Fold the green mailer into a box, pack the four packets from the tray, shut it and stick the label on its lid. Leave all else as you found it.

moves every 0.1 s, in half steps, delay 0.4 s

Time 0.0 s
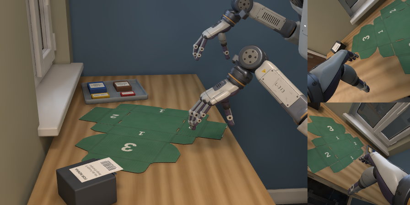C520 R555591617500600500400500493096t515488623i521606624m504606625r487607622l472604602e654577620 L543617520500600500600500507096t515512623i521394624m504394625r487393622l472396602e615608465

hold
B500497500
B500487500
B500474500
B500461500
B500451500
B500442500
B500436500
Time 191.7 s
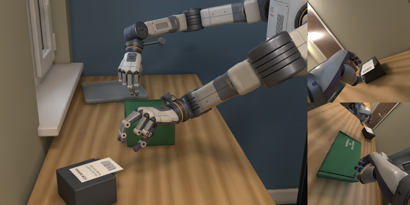C520 R483616592500600499483499401007t515536624i524558625m506557625r490540566l478539559e541565675 L484617484441570460558571539040t515481624i523426625m506425625r490459566l479461559e565553455

L478516484493500512500t500496500i500505500m500504500
L479510483t500496500i500505500m500504500
L479502483t500496500i500505500m500504500
L482502486500500500500t500496500i500506500m500504500
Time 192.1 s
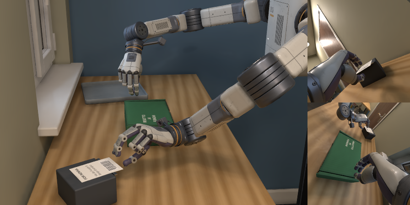C520 R483616592500600499483499401007t515536624i524558625m506557625r490540566l478539559e541565675 L479624481432556453546583531030t515476624i523432625m506430625r490459566l479461559e562566460

L488500493t500496500i500506500m500504500
Lt500496500i500506500m500504500
Lt500495500i500506500m500504500
Lt500495500i500505499m500504500
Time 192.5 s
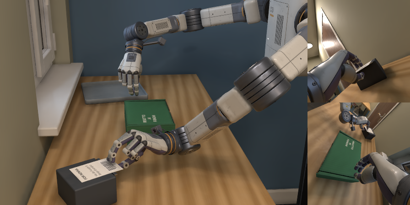C520 R483616592500600499483499401007t515536624i524558625m506557625r490540566l478539559e541565675 L475626478429550451541586528018t515471624i524440626m506436625r490459566l479461559e561569463

Lt500495500i500501499m500504500
Lt499495500m500504500
Lt500494500m500505501
Lt500494500m500505500
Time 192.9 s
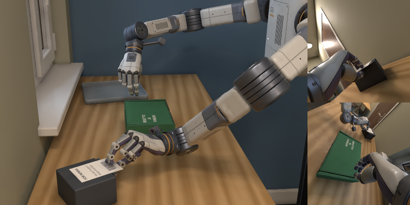C520 R483616592500600499483499401007t515536624i524558625m506557625r490540566l478539559e541565675 L473626477429550451541587528007t516466624i524446626m506441625r490459566l479461559e561569463

Lt500496498i499502499m500501499
Lt501491496i499505498m499504497r500500498l500500499
Lt501487495i498507498m499506496r500500497l500500497
Lt501486495i498508498m499507497r500500497
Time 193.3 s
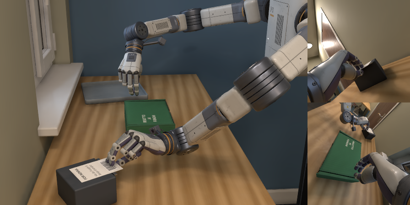C520 R483616592500600499483499401007t515536624i524558625m506557625r490540566l478539559e541565675 L474626477429550451541587528002t515462625i524445626m506445626r490459566l479461559e561569463

Lm500507496r500500497l501499498
Lr500500497l501499498
Li499507497r500500497l501499498
L500498500m499507497r500500497l500500498
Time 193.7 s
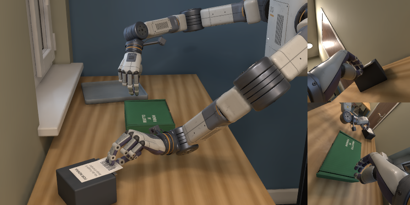C520 R483616592500600499483499401007t515536624i524558625m506557625r490540566l478539559e541565675 L474626477428550451541587528000t515459624i523446625m506446625r490460564l479460557e561569463

L502486501r500499497l500500498
L506468502
L510450507r500499498l500499498e508468482
L520438519500502500500e512462477
